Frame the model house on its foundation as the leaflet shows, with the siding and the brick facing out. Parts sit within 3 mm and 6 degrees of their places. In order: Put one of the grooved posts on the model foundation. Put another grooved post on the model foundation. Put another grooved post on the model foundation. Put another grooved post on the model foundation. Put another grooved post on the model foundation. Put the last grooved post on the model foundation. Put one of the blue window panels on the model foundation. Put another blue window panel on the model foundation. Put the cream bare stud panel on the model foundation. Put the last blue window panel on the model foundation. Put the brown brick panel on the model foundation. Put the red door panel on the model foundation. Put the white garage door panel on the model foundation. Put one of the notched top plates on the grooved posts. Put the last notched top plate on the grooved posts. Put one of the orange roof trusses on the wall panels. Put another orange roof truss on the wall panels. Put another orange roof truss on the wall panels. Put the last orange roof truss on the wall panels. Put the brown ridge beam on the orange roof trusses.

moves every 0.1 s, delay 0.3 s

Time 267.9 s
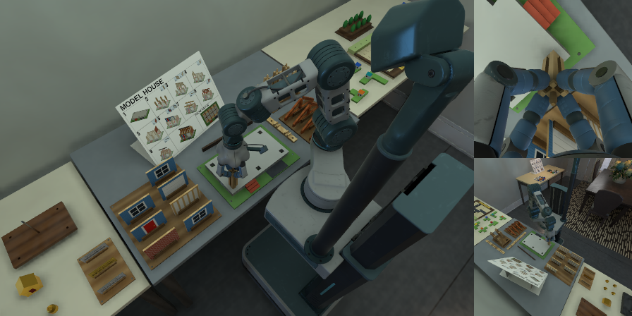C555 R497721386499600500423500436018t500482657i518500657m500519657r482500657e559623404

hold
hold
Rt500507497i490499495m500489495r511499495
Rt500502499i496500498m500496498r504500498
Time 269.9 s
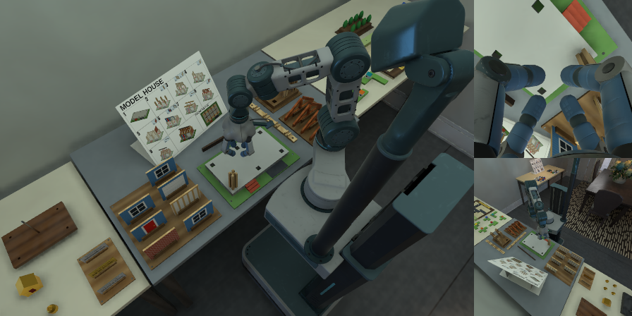C555 R502709405500600500424499435031t500475657i525500657m500525657r475500657e571621409

R518501556
R518500556
R517500556e500507512
R517501556
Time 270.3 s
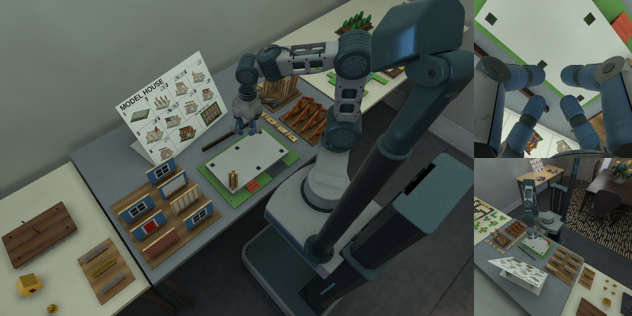C555 R510709429500600499424499435031t500475657i525500657m500525657r475500657e576621412

R518501555
R516501555
R516501556
R517501556
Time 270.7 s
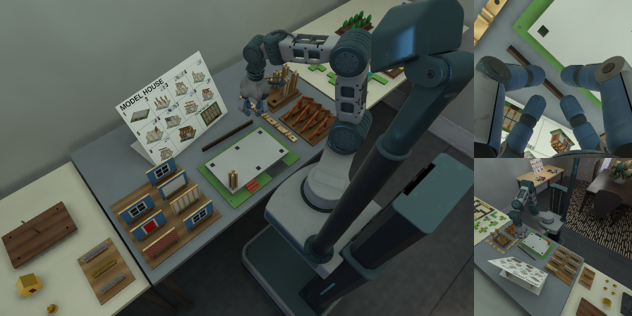C555 R517710452500600499424499435031t500475657i525500657m500525657r475500657e576623417

R517501556
R516501555
R516500556
R516503555
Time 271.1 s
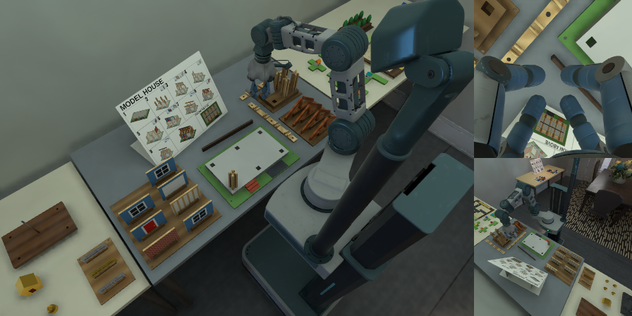C555 R524710476500600499424499435031t500475657i525500657m500525657r475500657e573626426

R515507553
R512515543e495522530
R507525526
R502529511
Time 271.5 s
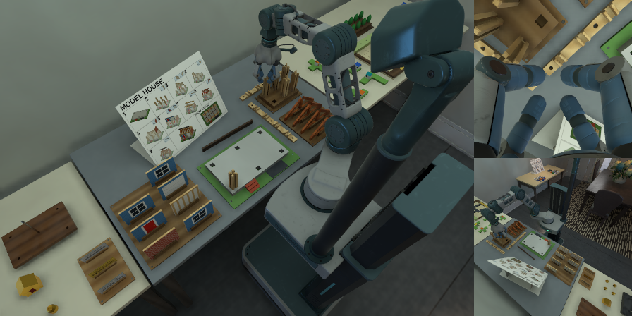C555 R532710499500600499424499435031t500475657i525500657m500525657r475500657e570632440

R499526503
R498517500
R499508500
R499501500
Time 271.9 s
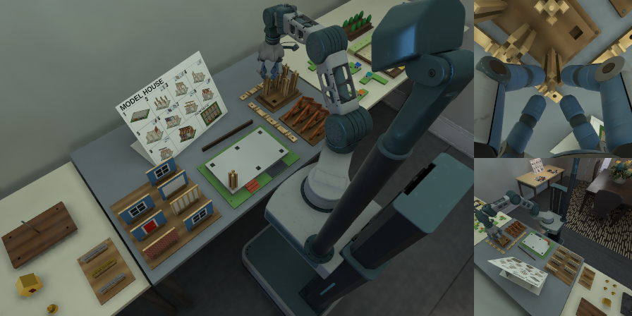C555 R536719512500600499424499435031t500475657i525500657m500525657r475500657e569640449

hold
hold
R499501500t500504500i496500500m500496500r505500500
hold
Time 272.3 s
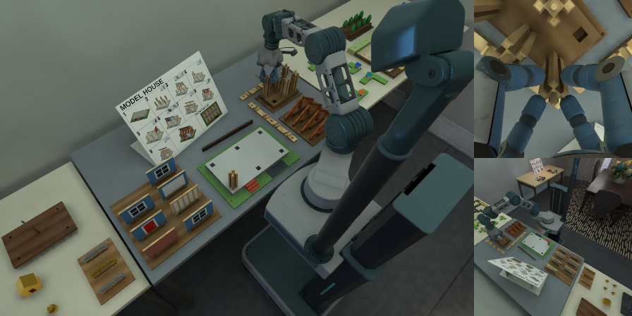C555 R535724512500600500424500435031t500475657i525500657m500525657r475500657e568641450

Rm500496500
R500500499t500504500i496500500m500495500r505500500
Rt500504500i496500500r505500500
Rt500504500m500495500r505500500
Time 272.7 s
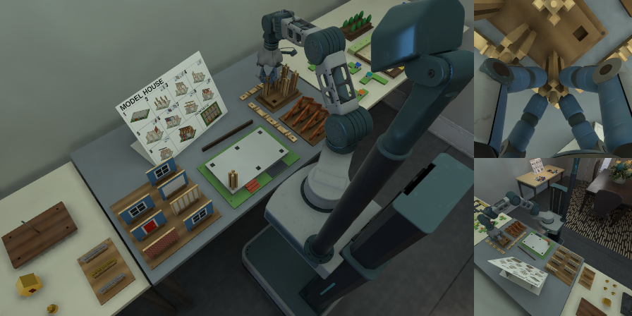C555 R535724512500600500424500435025t500479657i522500657m500522657r479500657e568641450

Rt500501499i497500499m500496498r504500498
Rt500505497i491500496m500491495r509500495
Rt500508495i486500493m500485492r515500492
Rt500509495i486500492r515500492
Rt500508496
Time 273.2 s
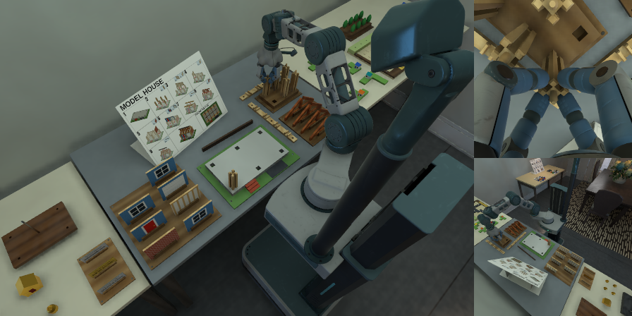C555 R535724512500600500424500435020t500481657i520500658m500519658r481500658e568641450

R500493500i487500493
R500481500
R495472493
R488469480
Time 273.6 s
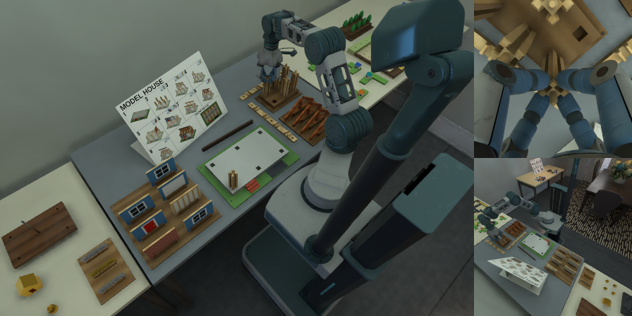C555 R535724512500600500424500435018t500482656i519500656m500518657r482500657e568641450

R480476467
R475488457
R472498453
R471501452
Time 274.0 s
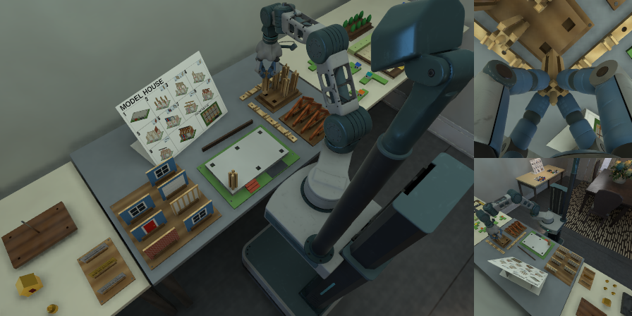C555 R532713506500600501424500435018t500482656i519500656m500518657r482500657e568637446

R471501452
R472500451e497495480
R472500451
R472501452
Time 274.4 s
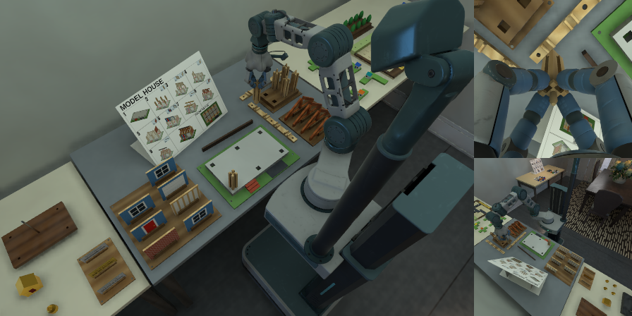C555 R520712487500600501424500435018t500482656i519500656m500518657r482500657e567630435

R471501452
R470501452
R472500452
R472501452
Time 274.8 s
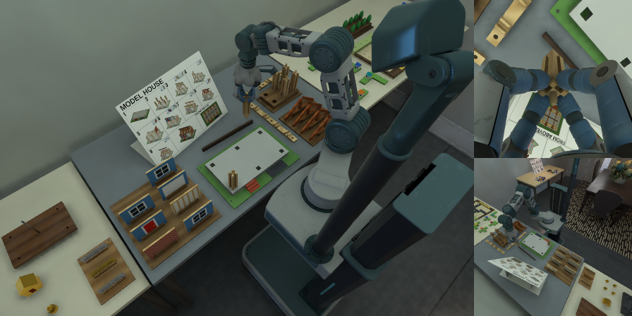C555 R508712467500600501424500435018t500482656i519500656m500518657r482500657e565628426

R471501452
R471500452
R471500452
R471501452
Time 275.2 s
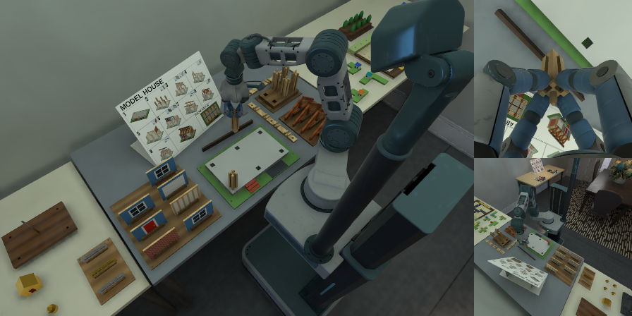C555 R496712446500600501424500435018t500482656i519500656m500518657r482500657e561626420

R472502452
R472503453
R477506461
R485511474
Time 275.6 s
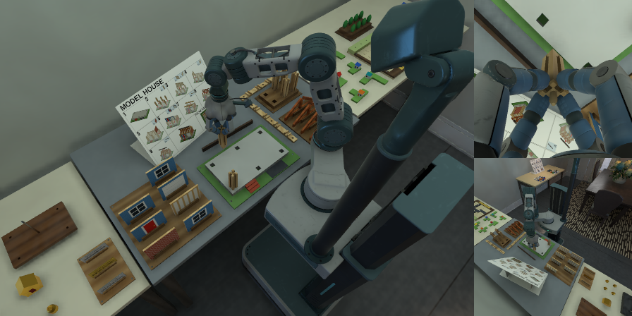C555 R484713426500600501424500436018t500482656i519500656m500518657r482500657e553626415

R493511487e491507496
R498506495
hold
hold
